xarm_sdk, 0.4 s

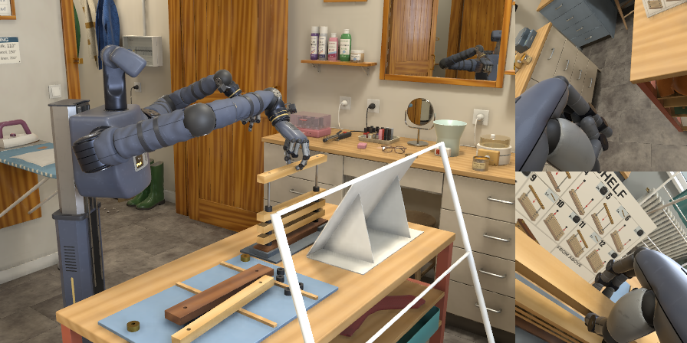R 637 -40 253, -7 -12 -99, 86 -51 1, 22, tips 15 28 124, 24 65 125, 6 65 125, -10 43 56, -22 42 51. L 422 430 274, 3 0 -100, -100 3 -3, 0, tips 21 -44 80, 17 -47 124, 6 -44 74, -10 -40 66, -22 -39 60. Base. Camera 760 -1720 687, -14 96 -26, 99 14 0
right.set_servo_cartesian([636.5, -39.7, 252.9, 179.6, 8.0, 59.3])
right.set_gripper_position(196)
right.move_thumb(14.9, 28.0, 124.1)
right.move_index(23.9, 65.0, 125.0)
right.move_middle(6.1, 65.3, 125.0)
right.move_ring(-10.3, 43.1, 56.2)
right.move_little(-22.0, 41.7, 51.1)
left.set_servo_cartesian([422.5, 430.4, 273.7, -178.2, -0.1, -91.5])
left.set_gripper_position(0)
left.move_thumb(20.9, -44.3, 80.4)
left.move_index(17.3, -47.3, 124.4)
left.move_middle(6.1, -43.8, 74.3)
left.move_ring(-10.3, -40.3, 66.3)
left.move_little(-22.2, -39.1, 59.6)
base.move(0.0, 0.0, 0.0)

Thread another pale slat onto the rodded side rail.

right.set_servo_cartesian([636.5, -38.8, 231.7, 179.6, 8.0, 59.4])
right.set_gripper_position(64)
right.move_thumb(17.5, 54.9, 114.1)
right.move_index(22.1, 50.5, 120.2)
right.move_middle(5.5, 53.8, 120.3)
right.move_ring(-10.6, 42.6, 55.8)
right.move_little(-21.6, 41.7, 51.0)
left.set_servo_cartesian([422.5, 430.1, 273.8, -178.2, -0.1, -91.5])
left.move_thumb(20.9, -43.8, 80.3)
left.move_index(16.5, -48.5, 124.8)
left.move_middle(6.3, -43.1, 74.9)
left.move_ring(-10.3, -40.4, 66.2)
